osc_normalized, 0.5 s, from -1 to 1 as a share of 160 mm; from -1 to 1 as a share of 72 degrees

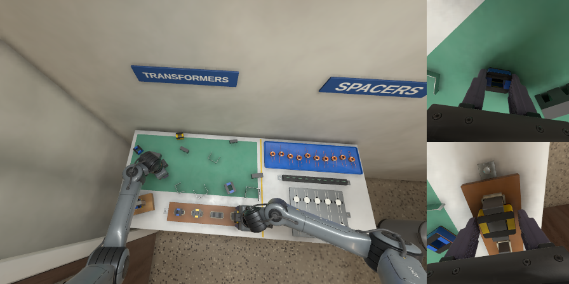R 195 -116 841, 1 16 -99, -100 7 0, 63. L 405 256 815, 0 0 -100, 79 62 0, 36. Base. Head 0 69. Camera 216 0 1734, 36 0 -93, 0 -100 0

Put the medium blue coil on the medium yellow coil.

[0.088, 0.020, 0.268, 0.002, -0.001, 0.041, -0.35, -0.121, -0.117, 0.148, 0.000, 0.000, -0.069, 0.34, 0.000, 0.000, 0.000, 0.000, 0.000]
